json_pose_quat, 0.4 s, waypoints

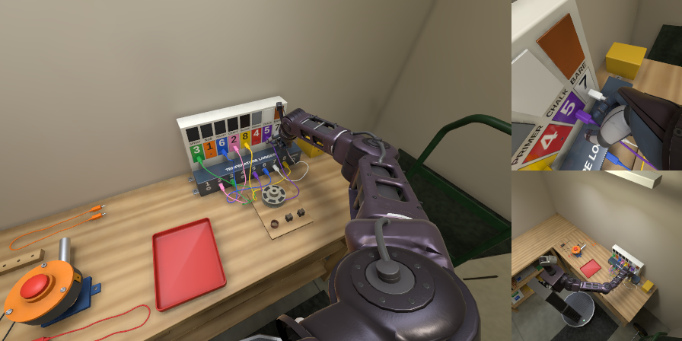R 598 -470 131, 63 39 -68, 0 -87 -49, 13, tips 13 21 104, 13 57 105, 5 36 62, -8 34 55, -18 33 50. Base. Head -37 46. Camera 116 -24 637, 55 -43 -71, -60 -80 1
{"arm": {"position": [0.598, -0.470, 0.131], "rotation": [0.241, -0.912, 0.084, -0.321], "gripper": 0.013, "thumb": [0.013, 0.021, 0.104], "index": [0.013, 0.057, 0.105], "middle": [0.005, 0.036, 0.062], "ring": [-0.008, 0.034, 0.055], "little": [-0.018, 0.033, 0.050]}, "base": [0.000, 0.000, 0.000], "head": [-0.644, 0.803]}

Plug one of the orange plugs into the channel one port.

{"arm": {"position": [0.549, -0.477, 0.156], "rotation": [0.242, -0.911, 0.086, -0.323], "gripper": 0.014, "thumb": [0.012, 0.022, 0.104], "index": [0.012, 0.057, 0.105]}, "base": [0.000, 0.000, 0.001]}
